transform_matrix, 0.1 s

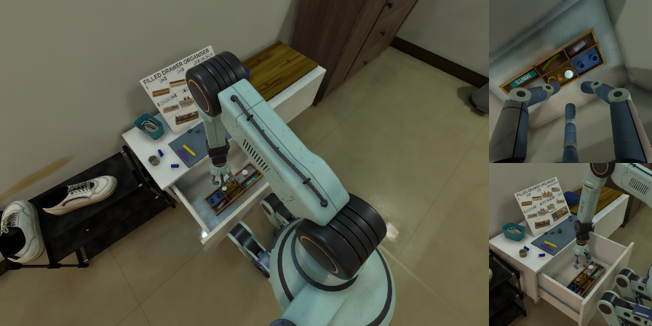R 413 1 186, -7 9 -99, 87 49 -1, 38, tips 0 -27 146, 23 13 146, -23 13 146. Base. Camera 71 167 1048, 34 -32 -89, -68 -73 0
matrix: -0.488 0.870 -0.066 0.413 0.866 0.492 0.089 0.001 0.111 -0.014 -0.994 0.186; gripper: 0.038; thumb: 0.000 -0.027 0.146; index: 0.023 0.013 0.146; middle: -0.023 0.013 0.146
base: 0.000 0.000 0.000

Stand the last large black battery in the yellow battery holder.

matrix: -0.491 0.868 -0.078 0.413 0.864 0.497 0.086 0.000 0.113 -0.025 -0.993 0.238; index: 0.023 0.014 0.146; middle: -0.024 0.013 0.146
